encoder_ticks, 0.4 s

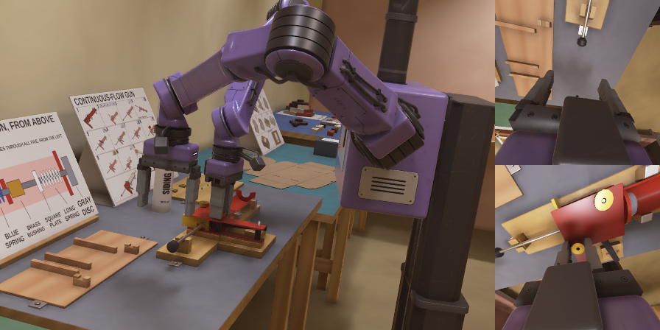R joints 136 1 41 115 -36 -46 104, 381 -25 77, 0 0 -100, -34 -94 0, 29. L joints 135 44 40 114 -43 -78 -29, 461 210 145, 0 -1 -100, -98 19 0, 87. Torso joints 770. Base. Camera 228 1367 492, 7 -98 -21, -99 -10 12
3593,2065,2514,3362,1635,1526,3232,29,3581,2552,2509,3340,1555,1164,1723,87,770,0,0,2048

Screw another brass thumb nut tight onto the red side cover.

3478,2175,2607,3358,1491,1383,2735,29,3579,2551,2509,3340,1554,1164,1723,87,770,0,0,2048
